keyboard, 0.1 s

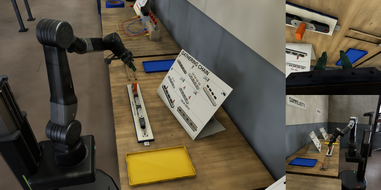R -60 648 1118, 43 86 27, -54 1 84, 36. Base. Camera 793, 0 61 79, 100 0 0

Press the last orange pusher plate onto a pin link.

> a3 w18 q4
